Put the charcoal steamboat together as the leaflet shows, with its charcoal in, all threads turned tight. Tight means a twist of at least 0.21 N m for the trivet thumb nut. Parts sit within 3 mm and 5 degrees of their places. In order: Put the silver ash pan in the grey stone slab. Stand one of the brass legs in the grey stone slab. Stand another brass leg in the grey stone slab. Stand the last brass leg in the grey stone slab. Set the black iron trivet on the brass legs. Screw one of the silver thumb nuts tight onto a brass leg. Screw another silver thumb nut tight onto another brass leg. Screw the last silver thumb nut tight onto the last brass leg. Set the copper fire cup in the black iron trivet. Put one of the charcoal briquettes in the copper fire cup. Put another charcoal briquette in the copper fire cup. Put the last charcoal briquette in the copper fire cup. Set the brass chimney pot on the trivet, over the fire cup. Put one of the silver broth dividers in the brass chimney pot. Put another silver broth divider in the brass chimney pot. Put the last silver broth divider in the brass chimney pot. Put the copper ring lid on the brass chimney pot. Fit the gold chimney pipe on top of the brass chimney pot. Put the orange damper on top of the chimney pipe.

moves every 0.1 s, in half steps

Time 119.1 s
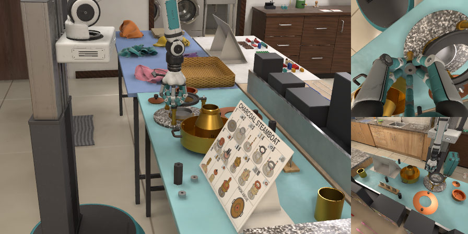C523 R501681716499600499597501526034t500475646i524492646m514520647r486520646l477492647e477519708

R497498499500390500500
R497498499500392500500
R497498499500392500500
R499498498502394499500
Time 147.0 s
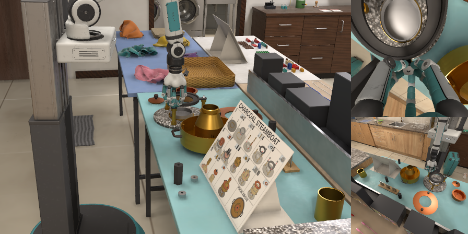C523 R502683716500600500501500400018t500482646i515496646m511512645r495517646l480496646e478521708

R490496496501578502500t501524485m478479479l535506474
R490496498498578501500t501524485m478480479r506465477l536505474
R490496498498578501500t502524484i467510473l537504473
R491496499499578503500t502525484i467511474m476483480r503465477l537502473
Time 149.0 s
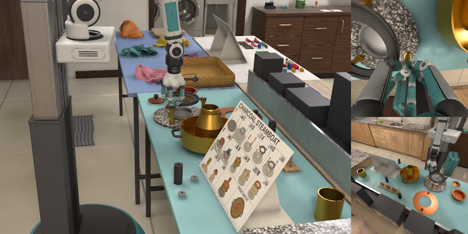C523 R501683716499600501422500437013t500483645i510495644m508507643r498515645l474502647e479521708

R499492503t500499500i500499500m501500500r501500500l501500500
R497492503i501500500r499500500l499500500
R495492504t500499499m499501499r499500499
R493494505i500501499m499501499r498499499
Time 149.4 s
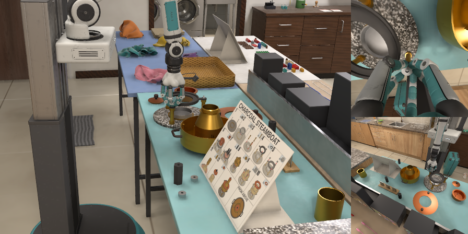C523 R501682717500600501421500438019t500481645i513493645m511509645r499519646l472503647e478520709

R492494506t500498500i501500499m499502499r497500499l498498500
Rt500493501i508498500m503508500r492504500l496495500
R494496502t500490501i514497500m505513500r488507500l497492500
Rt500493501i514497500m505515501r487507501l500492500
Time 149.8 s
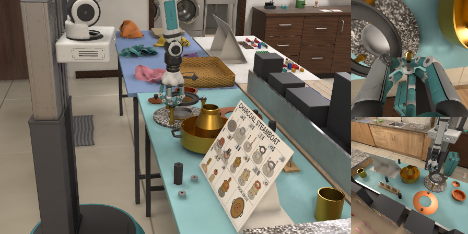C523 R500682718500600501421500438034t500473646i521492645m514518644r491523645l470497647e477520709

Ri508499501m504509502r490502501l502494500
Rm501503502r495499501l503496500
Rr498497501
Rt500499501
Rm500499500
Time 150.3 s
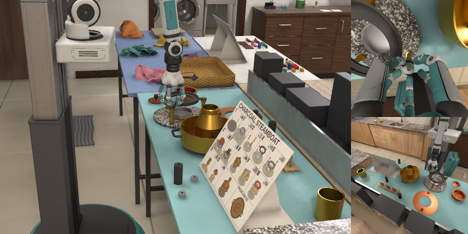C523 R500681718500600501421500438040t500473646i527491646m516523647r483523647l473492647e477520709

R498500496
hold
hold
hold
R499476498
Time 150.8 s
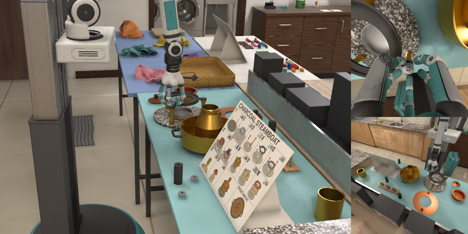C523 R500682718500600501421500438040t500473646i527491646m517523647r483523647l473492647e477520709

R500456494
R500450470500496500500
R501458439500488500500
R506470404500468500500
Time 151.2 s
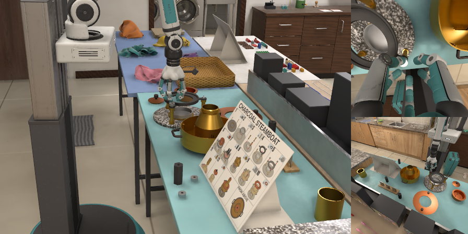C523 R500673712500600501424500435041t500472647i527491646m517523647r483523647l473492647e472512703

R508482380500448500500
R508492369500438500500
R508496369499436498500
R508500369497434499500
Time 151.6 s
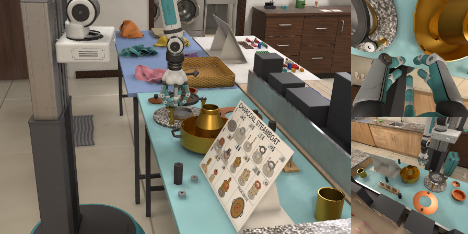C523 R502670686500600501456501410041t500472647i527491646m517523647r483523647l473492647e472510685

R507502367497434499500
R507504367498432501500
R507506367498430501500
R509508366497430499500
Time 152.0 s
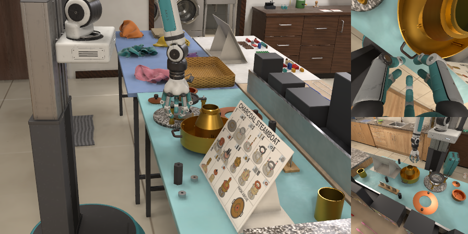C523 R504671658500600501505501400041t500472647i527491646m517523647r483523647l473492647e472513667

R509510366499428498500
R510510368500426500500
R508514369498424501500
R509516371497420499500
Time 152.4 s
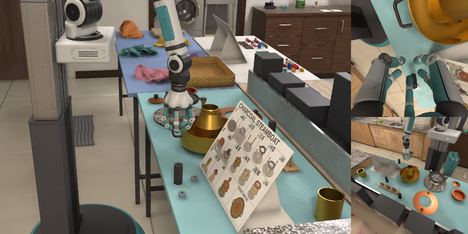C523 R506674630500600501555501417041t500472647i527491646m517523647r483523647l473492647e470519651

R509518371497418499500
R509520371497418499500
R508524373498416501500
R509528375498414501500
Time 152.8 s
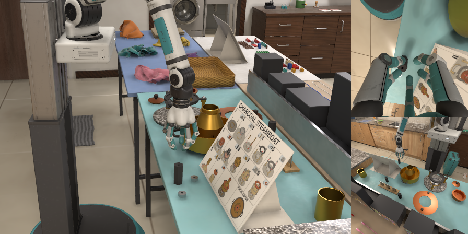C523 R509679602500600501593501463041t500472647i527491646m517523647r483523647l473492647e469529636

R509534377497412499500
R508546384497412499500
R505558398497416499500
R504570431499440498500
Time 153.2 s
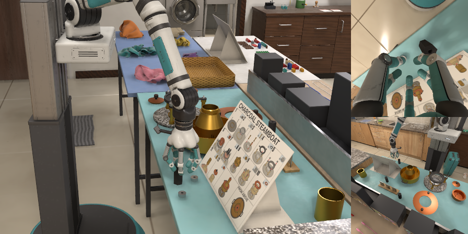C523 R510689577500600500597500525041t500472647i527491646m517523647r483523647l473492647e468546624

R501574467499468498500
R501562491498488501500
R500542500
R499520503497500499500
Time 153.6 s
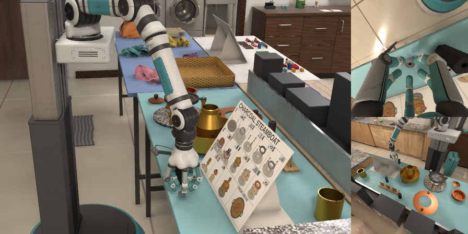C523 R511702572499600500592501539041t500472647i527491646m517523647r483523647l473492647e469560620

R499506503
hold
hold
hold
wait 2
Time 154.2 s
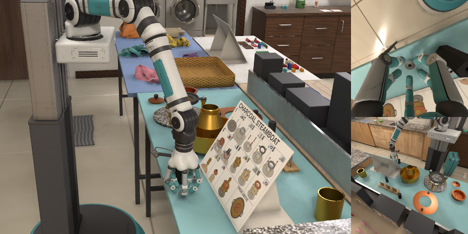C523 R511703572500600500592500539041t500472647i527491646m517523647r483523647l473492647e469560620

R498496505
hold
hold
hold
